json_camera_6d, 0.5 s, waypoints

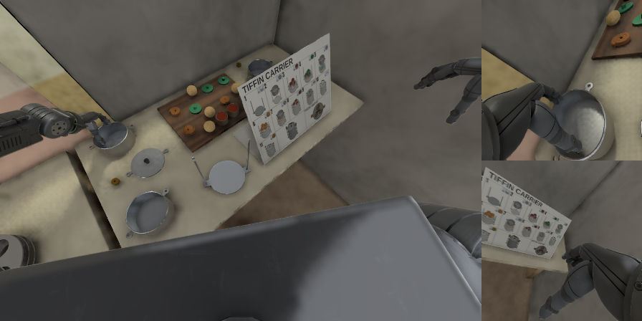R 412 -126 374, 0 46 89, -17 -87 45, 81, tips 13 -11 103, 18 89 104, 3 90 105, -11 90 102, -24 88 86. L -495 -104 645, 0 46 89, 17 87 -45, 74, tips 13 4 104, 20 -82 105, 5 -82 105, -8 -34 56, -18 -33 50. Base. Camera 612, 0 -46 -89
{"right": {"position": [0.412, -0.126, 0.374], "rotation": [-0.985, 0.154, -0.081, -0.174, -0.875, 0.452], "gripper": 0.081, "thumb": [0.013, -0.011, 0.103], "index": [0.018, 0.089, 0.104], "middle": [0.003, 0.090, 0.105], "ring": [-0.011, 0.090, 0.102], "little": [-0.024, 0.088, 0.086]}, "left": {"position": [-0.495, -0.104, 0.645], "rotation": [0.985, -0.154, 0.081, 0.174, 0.875, -0.452], "gripper": 0.074, "thumb": [0.013, 0.004, 0.104], "index": [0.020, -0.082, 0.105], "middle": [0.005, -0.082, 0.105], "ring": [-0.008, -0.034, 0.056], "little": [-0.018, -0.033, 0.050]}, "base": [0.000, 0.000, 0.000]}

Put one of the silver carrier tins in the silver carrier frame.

{"right": {"position": [0.412, -0.126, 0.374], "rotation": [-0.985, 0.154, -0.080, -0.174, -0.875, 0.451], "gripper": 0.081, "thumb": [0.013, -0.011, 0.103], "index": [0.018, 0.089, 0.104], "middle": [0.003, 0.090, 0.105], "ring": [-0.011, 0.090, 0.102], "little": [-0.024, 0.088, 0.086]}, "left": {"position": [-0.493, -0.092, 0.668], "rotation": [0.985, -0.154, 0.082, 0.174, 0.875, -0.452], "gripper": 0.074, "thumb": [0.013, 0.004, 0.104], "index": [0.020, -0.083, 0.105], "middle": [0.005, -0.082, 0.106], "ring": [-0.008, -0.034, 0.056], "little": [-0.018, -0.033, 0.049]}, "base": [0.000, 0.000, 0.000]}
